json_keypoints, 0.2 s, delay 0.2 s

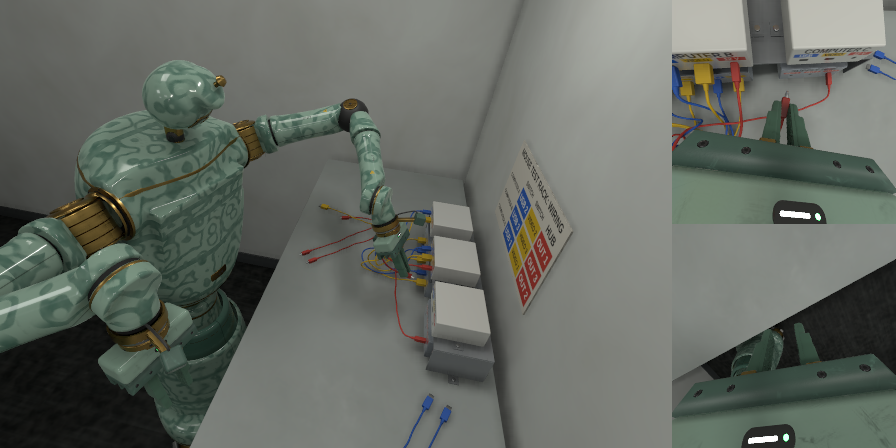R 423 -363 252, 17 -1 -98, 0 -100 0, 30. L 621 189 135, 51 -1 -86, -1 -100 0, 10. Base. Camera 736 -525 793, -33 73 -60, 89 46 7
{"right": {"points": [401.8, -362.3, 369.9, 422.8, -338.1, 251.6, 422.6, -387.8, 251.8]}, "left": {"points": [559.2, 190.0, 237.4, 620.7, 174.0, 134.6, 621.1, 203.7, 134.5]}, "base": [0.0, 0.0, 0.000]}

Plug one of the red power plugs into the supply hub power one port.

{"right": {"points": [402.3, -362.4, 370.2, 423.3, -338.0, 251.9, 423.1, -387.7, 252.1]}, "left": {"points": [598.8, 144.7, 162.0, 661.8, 152.4, 59.7, 656.3, 171.6, 59.6]}}
